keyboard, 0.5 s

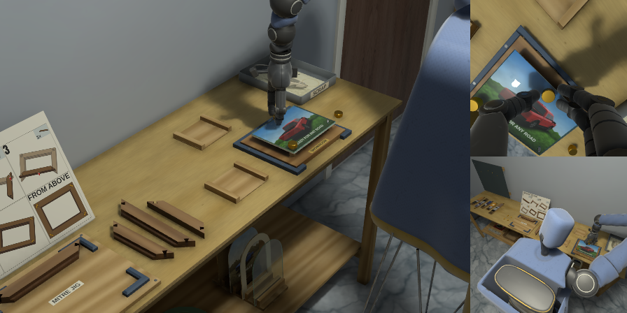R 129 1183 1969, -1 100 0, -5 0 100, 30, tips 0 -27 176, 15 26 178, -15 25 178. Base. Camera 1253, 0 56 83, 100 0 0

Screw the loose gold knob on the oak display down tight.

> x8 thumb 0 4 0 index 0 -4 0 middle 0 -4 0
